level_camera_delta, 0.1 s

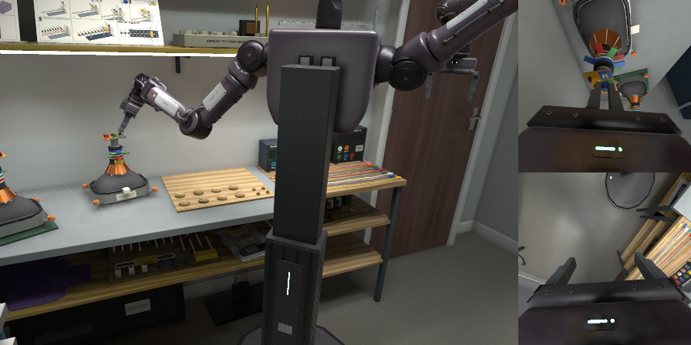R 616 155 1145, 0 100 0, -84 0 55, 110. L -553 364 1408, -49 86 -14, 27 0 -96, 13. Base. Camera 661, 1 36 93, 100 -3 0

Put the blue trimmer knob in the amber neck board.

R500500500 L501504500500500500487 B500500500
